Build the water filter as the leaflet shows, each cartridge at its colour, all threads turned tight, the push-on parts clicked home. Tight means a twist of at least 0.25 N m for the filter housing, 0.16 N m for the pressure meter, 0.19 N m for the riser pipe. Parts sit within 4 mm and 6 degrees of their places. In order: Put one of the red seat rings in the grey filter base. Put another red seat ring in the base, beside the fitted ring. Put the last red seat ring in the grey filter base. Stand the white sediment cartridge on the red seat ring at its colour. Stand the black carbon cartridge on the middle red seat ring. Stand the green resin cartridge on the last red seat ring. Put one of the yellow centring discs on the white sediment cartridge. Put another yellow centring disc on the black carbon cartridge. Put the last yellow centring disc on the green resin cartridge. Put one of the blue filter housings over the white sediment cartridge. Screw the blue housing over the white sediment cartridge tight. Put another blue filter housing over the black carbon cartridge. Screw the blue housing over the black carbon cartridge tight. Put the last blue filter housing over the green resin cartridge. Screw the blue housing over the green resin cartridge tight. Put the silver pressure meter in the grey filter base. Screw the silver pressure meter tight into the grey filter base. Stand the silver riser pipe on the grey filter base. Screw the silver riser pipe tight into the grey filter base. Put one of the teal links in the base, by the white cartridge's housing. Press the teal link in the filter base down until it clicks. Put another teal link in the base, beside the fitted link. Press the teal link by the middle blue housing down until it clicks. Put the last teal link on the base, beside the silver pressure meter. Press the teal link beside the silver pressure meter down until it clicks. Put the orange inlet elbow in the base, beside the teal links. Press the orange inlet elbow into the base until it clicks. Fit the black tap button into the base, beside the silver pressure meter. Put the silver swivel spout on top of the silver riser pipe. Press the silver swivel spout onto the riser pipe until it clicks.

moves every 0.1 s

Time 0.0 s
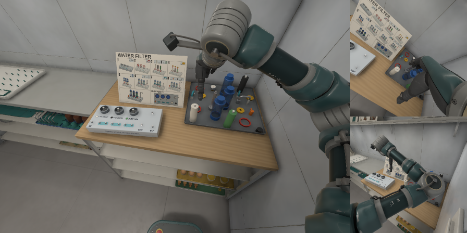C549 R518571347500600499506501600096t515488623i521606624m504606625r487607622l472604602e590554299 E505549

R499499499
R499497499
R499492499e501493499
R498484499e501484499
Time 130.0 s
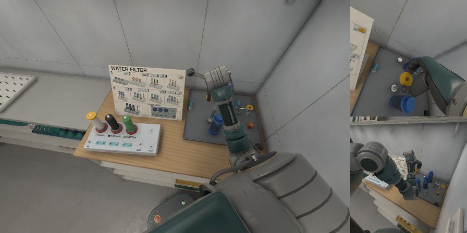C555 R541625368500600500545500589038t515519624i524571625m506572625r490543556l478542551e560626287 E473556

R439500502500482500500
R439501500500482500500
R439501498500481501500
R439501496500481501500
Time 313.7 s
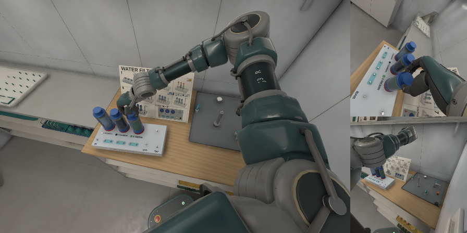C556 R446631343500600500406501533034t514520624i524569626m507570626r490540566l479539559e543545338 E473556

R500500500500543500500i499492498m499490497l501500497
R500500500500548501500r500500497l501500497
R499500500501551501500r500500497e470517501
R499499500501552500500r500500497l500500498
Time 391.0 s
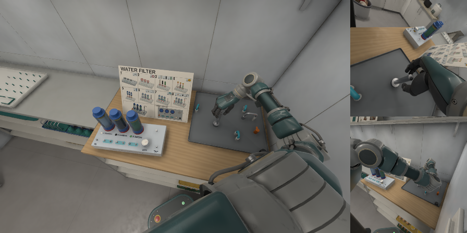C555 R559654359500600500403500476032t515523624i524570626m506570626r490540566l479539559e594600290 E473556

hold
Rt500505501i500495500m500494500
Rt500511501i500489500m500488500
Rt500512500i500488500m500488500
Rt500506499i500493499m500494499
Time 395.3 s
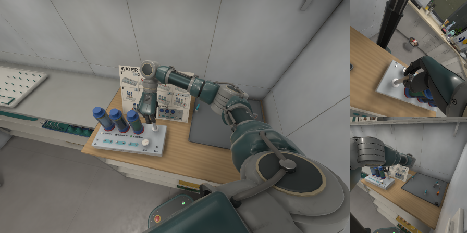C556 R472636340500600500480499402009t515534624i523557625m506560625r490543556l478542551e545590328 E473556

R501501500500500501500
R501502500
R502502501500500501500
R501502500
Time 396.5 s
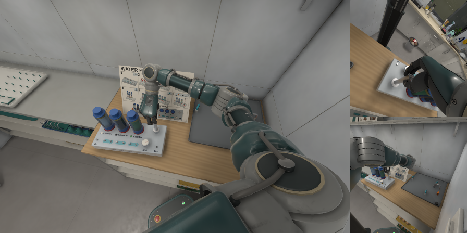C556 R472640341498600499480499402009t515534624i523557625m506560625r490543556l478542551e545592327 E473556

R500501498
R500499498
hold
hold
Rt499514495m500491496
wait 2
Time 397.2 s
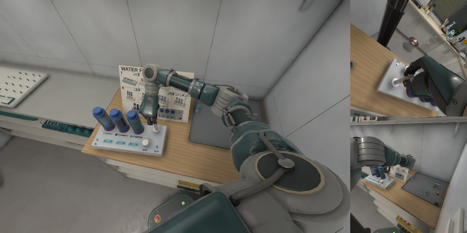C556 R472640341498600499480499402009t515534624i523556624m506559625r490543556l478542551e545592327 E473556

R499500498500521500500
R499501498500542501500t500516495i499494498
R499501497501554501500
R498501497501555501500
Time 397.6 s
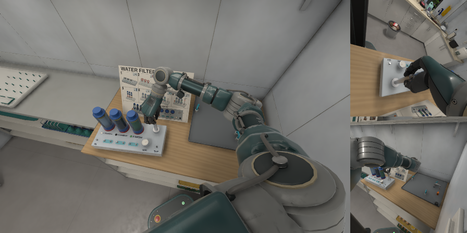C556 R472640341498600500439499421009t512534624i523556624m506560625r490543556l478542551e556595324 E473556

R497500498500556501500t503516495
R497500498500555501500
R497500498501554501500
R497500498501553501500e521512479
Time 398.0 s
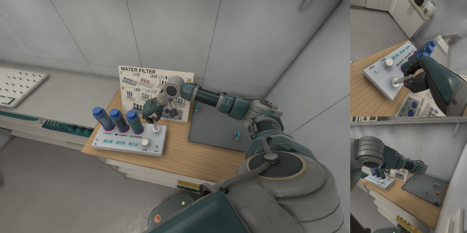C555 R471641340499600502400500493009t512534624i523555624m506560625r490543556l478542551e571596316 E473556

R497500498501553501500
R497500498501552501500t505516495m499490496e498526478
R496500498501553500500
R496500498501554500500
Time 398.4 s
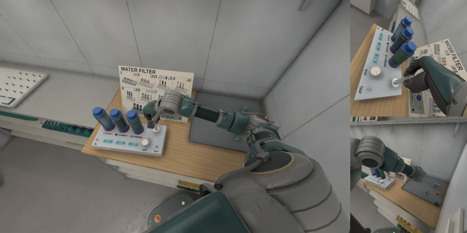C555 R471641340500600502415499553009t513534624i523555624m506560625r490543556l478542551e571606308 E473556

R496500498501555500500
R497500498501555500500
R497500497501556500500
R497500497501554500500
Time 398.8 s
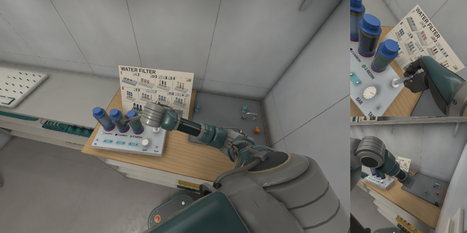C555 R470641341501600501485499599008t513534624i523555624m505560625r490543556l478542551e554619301 E473556

R497499496500538499500e458514493
R497499496500518499500e480504500
Rt506514495m500488494e494500502
hold
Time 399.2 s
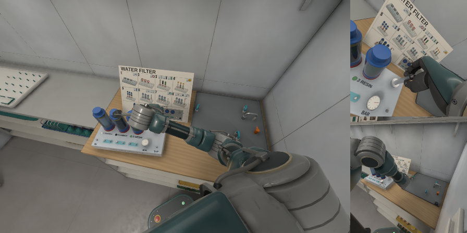C556 R470641340501600502510498599008t513535624i523556624m505561626r490543556l478542551e544623299 E473556

hold
R499499498500500500500
Ri498493497
hold
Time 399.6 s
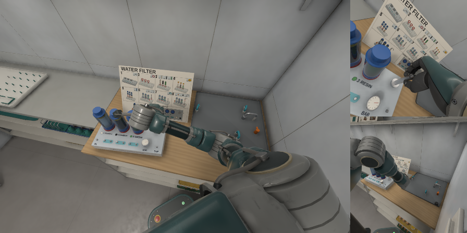C556 R471641341501600502511498599008t514535624i523556624m505561625r490543556l478542551e544623299 E473556

hold
R498499497t504510497i499495498m500491496
R497500496499498499500t501503499i500499499m500497499
Rt500499500i500501500m500501500
R497500497498495499500t500498500i500501500m500501500
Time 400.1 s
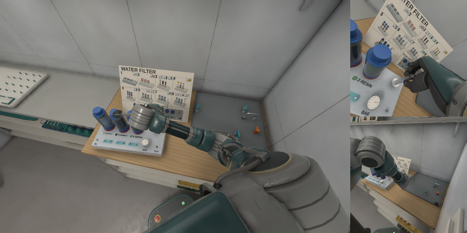C556 R470641341501600501510498599010t514535624i523558624m505562626r490543556l478542551e544623299 E473556

R498500499494478499500t500498500i500501500m500501500
R500500502489457499500t500497500i500502500m500501499
R502499503486445497500t500494500i500507500m500504499r500499502l500499501
R502498503487442496500t501494501i500508501m501505500r500498504l500499504
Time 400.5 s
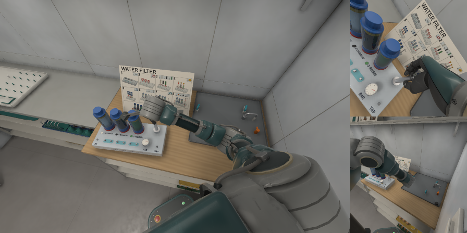C555 R471641341506599491464511593017t514531624i523561624m505565625r490543556l478541551e554617304 E473556

R499498501492442497500t501495500m501503500r500497505l500499503
R498499499496442499500t501497500r500499506l501499505
R498499496499441500500i500502500
R500499496499441500500r500500504l500500503
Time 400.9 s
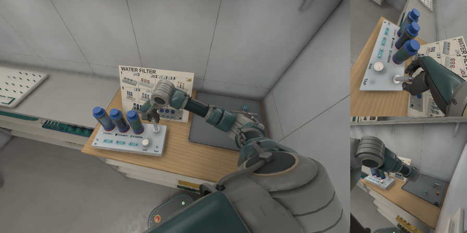C556 R471641341517598493409518538026t515526624i523567625m506568625r490541563l478540556e561608312 E473556

R500499496499442500500l500500502
R500499497499442500500r500500502
R500500497499442500500
R500499497499442500500r500500501l501500501
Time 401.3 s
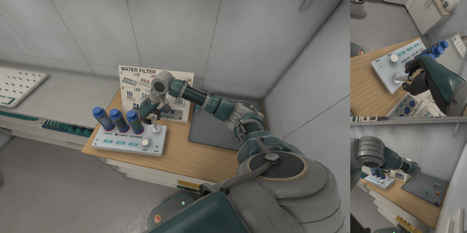C556 R471641341517598507410518461027t515526624i523568625m506568625r490540566l478540558e558601318 E473556

R501499496499442500500
R502499496499442500500
R503500497500442500500l500499501
R502499498500443500500e474483516
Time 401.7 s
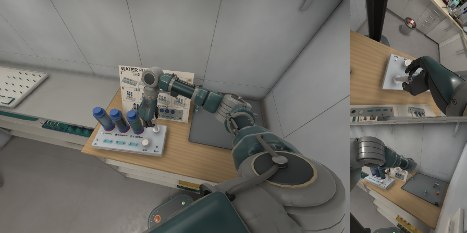C556 R472641340506598517465518408027t515526624i523568625m506568625r490540566l479540559e548597324 E473556

R501499498500443500500e478469521
R502499500500443499500e480459523
R502499500500442499500e480454522
R502499500500442499500e480457518
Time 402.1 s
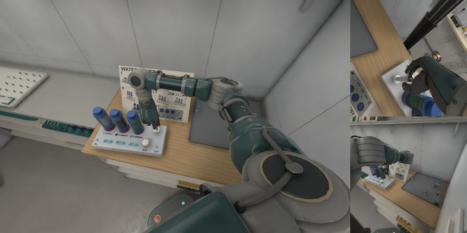C556 R472641340494598517532518407027t515526624i523568625m506568625r490540566l479539560e540583332 E473556

R501498500500443499500e481461514
R501499500499447499500e485469509
R501499500499465500500
hold
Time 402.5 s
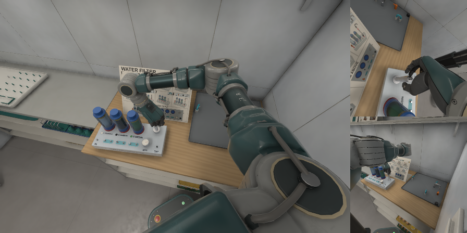C556 R473641341484598507589518457027t515526624i523568625m506568625r490540566l479539560e534570336 E473556

R500500499500498500500
hold
hold
Rt500504500i500495500m500495500
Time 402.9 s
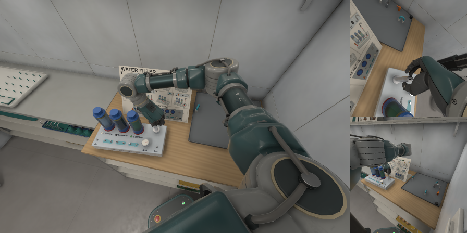C556 R473641341484598507590518459027t515526624i523568625m506568625r490540566l479539560e534571336 E473556

R499499500t500510500i500489500m500489500
Rt500502500i500499500m500499500
Rt501508498i500497498m500497498r500500498l500501498
Rt502513496i499497498m500497497r500500497l501500497
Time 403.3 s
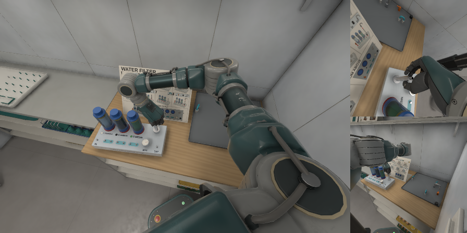C556 R473641341484598507589518459017t515531624i523563625m506563625r490540566l478539559e534571336 E473556

R500500498500504500500t502516495i499493498m500493497r500500497l501501497
R500500497500522500500r500500497l501501497e502501500
R500500496500542500500t501515495i500495499m500494498r500500497
R500500496500555500500r500500497l500500498
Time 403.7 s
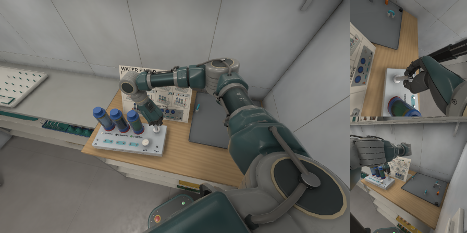C556 R473641341485598510580518443011t515534623i523559624m506561624r490540562l479540556e535571336 E473556

R499500496500558500500t502515495m499493498r500500497l500500498
R498500496500558500500t504516495i499496499l500500498e523508496
R498500496500558501500m499492498r500501497l500501498e527505496
R497500497500558501500e531504495
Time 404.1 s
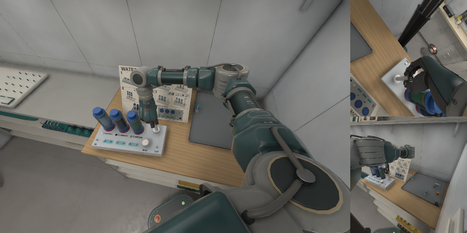C556 R472641341499598517507517402011t514534623i523558624m506560624r490540559l479540553e544574335 E473556

R497500497500558501500
R497500498500558501500r500501498l500501498
R497500499501558501500
R497500500501559501500e532497491
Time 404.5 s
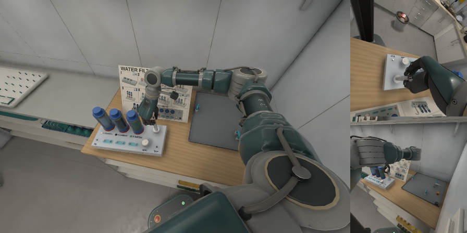C556 R472640340512598513435518426010t515534623i523558624m506560625r490542556l478542551e556575332 E473556

R497500500501558501500r499502499
R497500501500556501500
R497500501500554501500
R498500501500553501500
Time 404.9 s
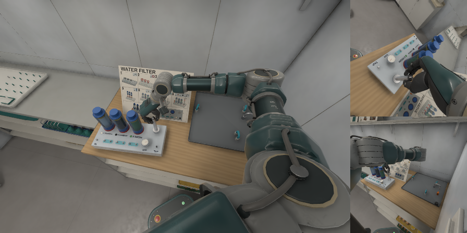C555 R471641341518598501402518493010t515534624i524558624m506560625r489543555l478542551e565575329 E473556

R498500501501552500500
R499500502501553500500
R499500502501556500500
R499500502500558500500
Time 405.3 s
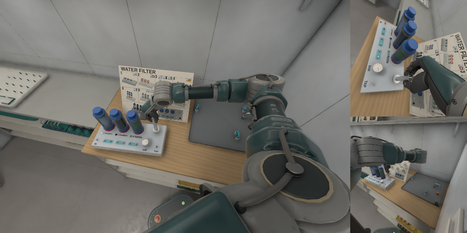C555 R471641341515598490417518553010t515533624i523558624m506559625r489543555l478542551e566578328 E473556

R500500502500558500500
R500500501501558500500
R501499501501558499500
R500499500501545499500e474514502
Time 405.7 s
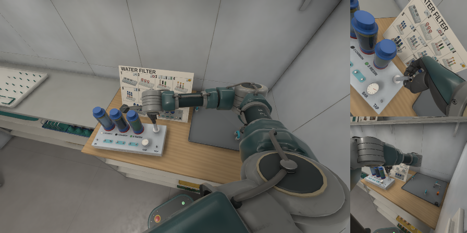C555 R471641342501598482489518598010t514533624i523558624m505559625r489543555l478542551e557587328 E473556

R500499500500523499500
hold
hold
R500499499500500500500
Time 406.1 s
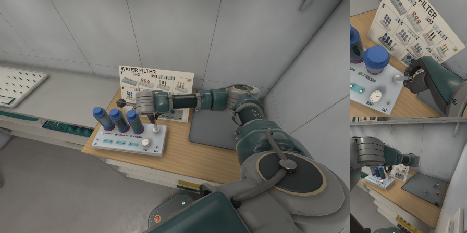C555 R471641341498598482509518598010t514533624i523558624m505560625r489543555l478542551e554588328 E473556

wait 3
R500500500500500499500t504513496m500494497
Rt502505499i500499500m500498499
Rt500499500i500501500m500501500
R500499501500497499500t500499500m500502500
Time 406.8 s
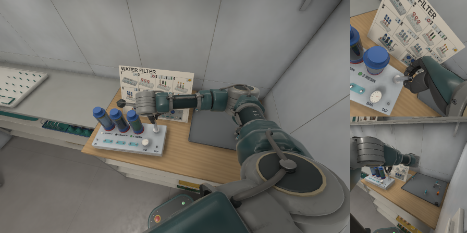C555 R471641342497599483509517598012t514532624i524558624m505560625r489543555l478542551e554588328 E473556

R499500500499478499500t500499500i500502500m500502500
R499500499499457499500t500499499i500503500m500503500
R499500498500445499500t501497499i500506500m500505500r500499501l500500501e529480499
R499499498501442500500t501496500i500506501m500505501r500498504l500498504
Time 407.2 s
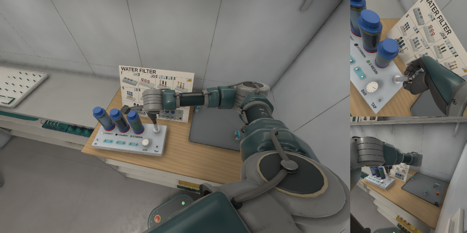C555 R471641342505598483473518594017t514529624i524561624m505563625r489543556l478542551e561584328 E473556

R498499497500442500500t501496501i500505501m501504501l501497504
R498499497500442500500t501498501i500503501r500498506l501499503
R498500496500444500500i500502500r500500504l501498503e508479504
R499500496500446500500r500500504e499469510
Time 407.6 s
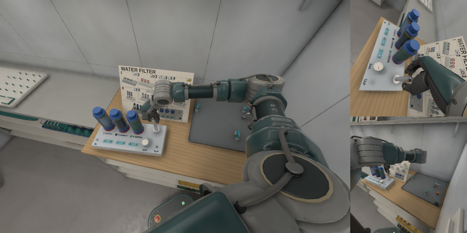C556 R471641341516598492413518547027t515525624i523567625m506567625r490540561l478540555e567576328 E473556

R500499497500448500500r500501503l501499503e493472511
R500498498500449500500r500500502
R500499497499448500500r500500502
R501500496499445500500l500500501
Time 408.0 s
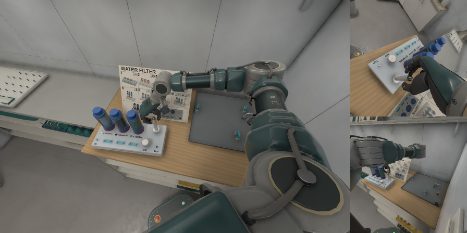C556 R471641341517598506406518470027t515525624i524568625m506567625r490541565l479538558e563569332 E473556

R501500496499443500500r500499501
R501500496499442500500l500501501e470503508
R502499497500442499500e467500508
R502499498500442499500
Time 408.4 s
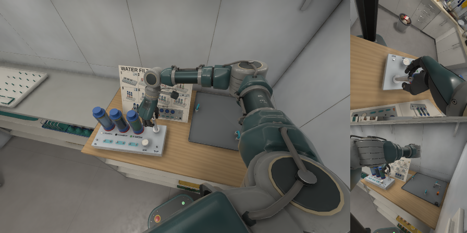C556 R472641340509599514447517417027t515525624i524568625m506567625r490540566l479539559e552571334 E473556

R502499498500442499500
R502500499500443499500e469497505
R502499500501443499500
R502499501501442499500e473491504
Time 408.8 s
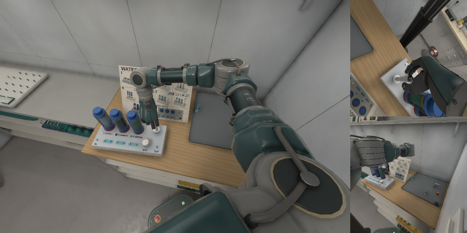C556 R472641340494598516531517407027t515525624i524568625m506567625r490540566l479539559e540570336 E473556

R502499501501442499500
R502499501501442499500
R501499501500454499500
R500499500500476499500
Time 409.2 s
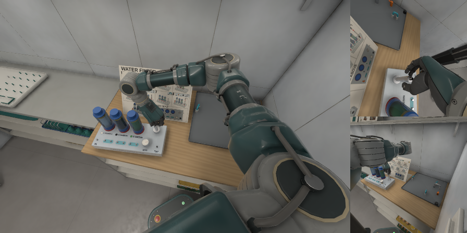C556 R473641341484598509584518449027t515525624i524568625m506567625r490540566l479539559e534567337 E473556

hold
hold
R499500499t500503500i500498500m500497500
R498500499t500509500i500492500m500495500
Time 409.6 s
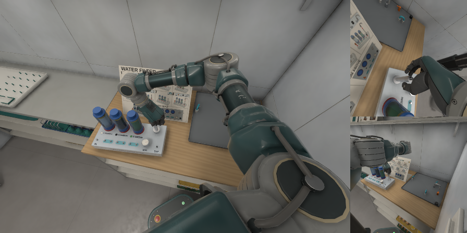C556 R473641341484598507589517459024t515527624i524566625m506566626r490540566l479539559e533567337 E473556

Rt500506500i500490500m500494500
R499499498t500505500i500495500m500494500
Rt500501500i500498500m500497500
R500499498500504500500t500507498i500499499m500497498r500500499
